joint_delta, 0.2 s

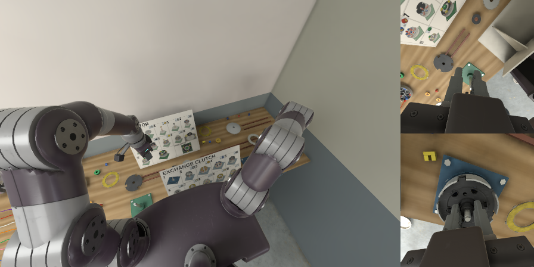R joints 59 42 47 81 -2 11 -87, 237 -491 918, -1 0 -100, 49 -87 0, 25. L joints -15 6 28 111 0 36 -46, 367 105 1159, -1 0 -100, -88 -48 1, 19. Torso joints 890. Base. Camera 9 -27 1755, 54 -19 -82, -34 -94 0

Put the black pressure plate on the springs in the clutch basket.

R501509500494500498499487 B500500500
